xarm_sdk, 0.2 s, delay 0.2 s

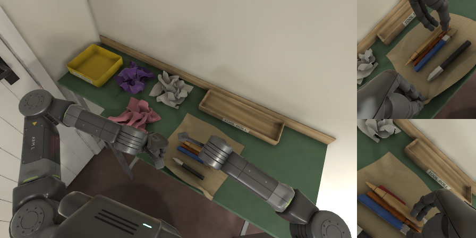R 476 -42 62, -16 0 -99, 99 3 -16, 24, tips 15 27 124, 24 67 126, 6 66 125, -10 40 59, -22 40 54. L 389 123 38, -19 0 -98, -95 25 18, 0, tips 17 -48 123, 25 -54 127, 5 -41 121, -10 -43 56, -22 -42 51. Base. Camera 164 -59 775, 47 23 -85, 49 -87 4
right.set_servo_cartesian([476.0, -41.5, 62.5, -171.0, 0.0, 91.7])
right.set_gripper_position(215)
right.move_thumb(15.0, 27.5, 124.3)
right.move_index(23.8, 67.0, 125.6)
right.move_middle(6.2, 66.5, 125.2)
right.move_ring(-9.8, 39.9, 59.5)
right.move_little(-21.5, 39.6, 54.3)
left.set_servo_cartesian([389.1, 123.1, 38.1, 169.6, -2.8, -104.0])
left.set_gripper_position(0)
left.move_thumb(16.5, -47.9, 123.4)
left.move_index(24.7, -54.0, 126.8)
left.move_middle(5.0, -40.5, 121.5)
left.move_ring(-10.1, -42.9, 56.0)
left.move_little(-21.8, -41.6, 51.1)
base.move(0.0, 0.0, 0.0)

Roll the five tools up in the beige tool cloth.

right.set_servo_cartesian([417.4, -88.0, 60.9, -172.2, -0.9, 97.7])
right.move_thumb(15.2, 27.9, 124.3)
right.move_index(23.4, 66.9, 125.7)
right.move_middle(6.2, 66.8, 125.2)
right.move_ring(-10.0, 40.3, 63.2)
right.move_little(-21.0, 39.5, 57.3)
left.set_servo_cartesian([389.0, 122.4, 38.3, 169.6, -2.7, -104.0])
left.move_thumb(16.9, -64.1, 115.6)
left.move_index(20.6, -39.2, 121.0)
left.move_middle(4.8, -37.8, 119.7)
left.move_ring(-10.2, -43.2, 55.8)
left.move_little(-21.4, -41.6, 51.1)
